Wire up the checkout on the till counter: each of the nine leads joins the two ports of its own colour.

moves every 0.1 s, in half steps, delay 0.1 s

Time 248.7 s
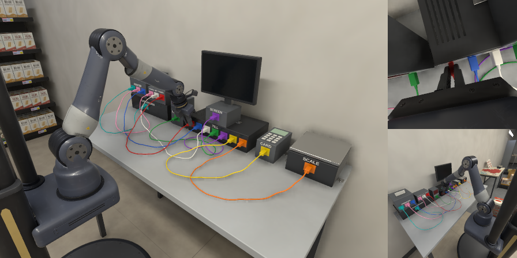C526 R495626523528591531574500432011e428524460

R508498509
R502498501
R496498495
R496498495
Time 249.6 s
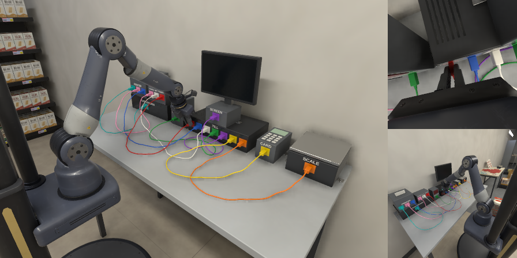C526 R495627523530589533574500432011e427523459

hold
R498496499
R496490495
R488480489
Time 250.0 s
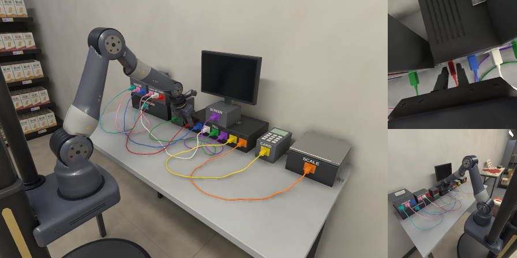C526 R494626523530589533574500432022e426523458

R473458472
R456440459501500498500
R437438447506500495500
R421448445508500493507
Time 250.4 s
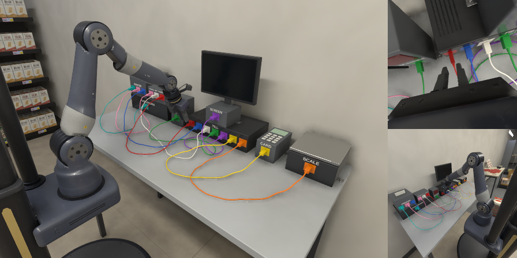C526 R487616517531589534574500432022e419518452

R414454455509500492500
R409456468510500490522
R407452487513500490500
R411446505513500490519
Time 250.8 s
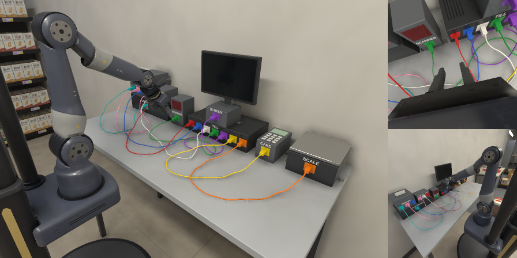C526 R467606508538583541573500432042e399512435

R424450518509500492500
R439460521508500493507
R462474517505500496500
R480486510
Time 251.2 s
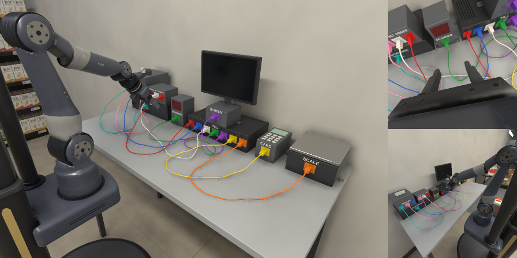C526 R452596512544577546573500432060e389512421

R492494504
hold
hold
hold
hold
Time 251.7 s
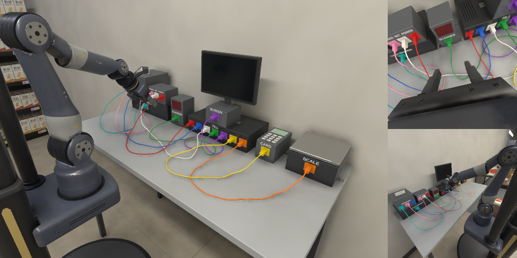C526 R450595513543577547573500432060e388512419

hold
hold
R503500500
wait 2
R500500500
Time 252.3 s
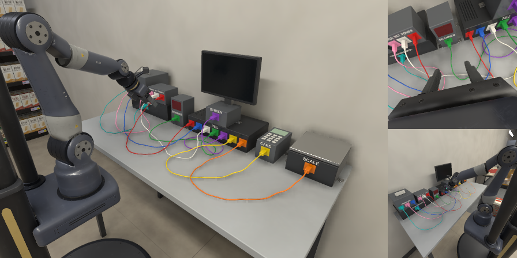C526 R450595513543577547573500432060e388512419

hold
hold
hold
hold
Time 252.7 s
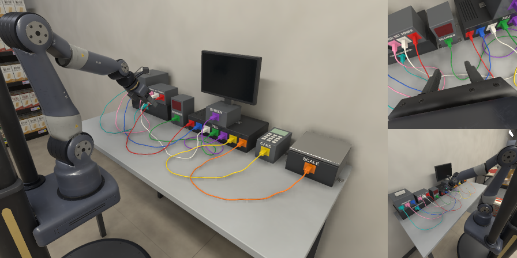C526 R450595513543577547573500432060e388512419

hold
hold
hold
hold
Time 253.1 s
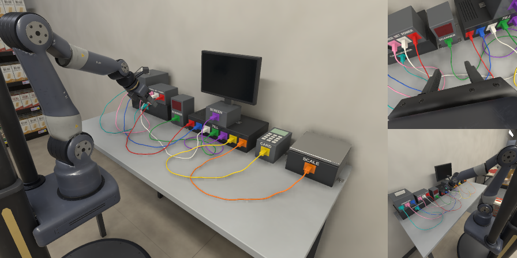C526 R450595513543577547573500432060e388512419

done
